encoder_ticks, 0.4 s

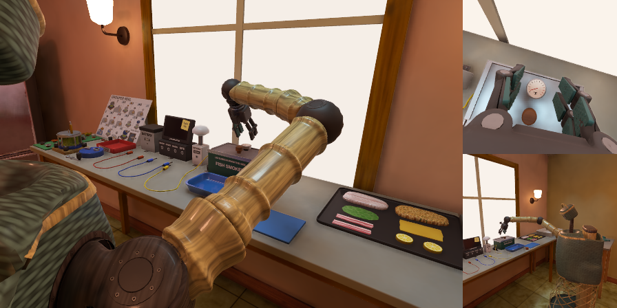R joints 118 37 70 79 82 79 67, 967 -300 1050, 48 -25 -84, -46 -89 0, 62. Torso joints 465. Camera -241 -377 1335, 95 11 -31, 13 -99 3
3393,2473,2850,2941,2983,2952,2813,62,465

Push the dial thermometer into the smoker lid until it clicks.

3439,2470,2861,2954,3011,2998,2812,62,465
